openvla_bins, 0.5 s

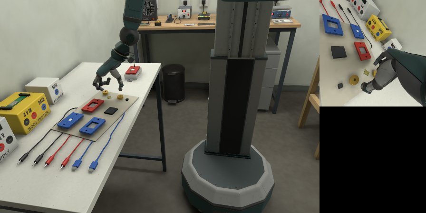R -209 -70 967, 7 84 53, -98 16 -12, 42, tips 16 4 123, 16 79 111, 6 44 75. Base. Camera 1334, -7 -84 -53

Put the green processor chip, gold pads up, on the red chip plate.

118 134 133 128 129 130 45 129 140 119 129 121 128 128 128 128 128 128 128
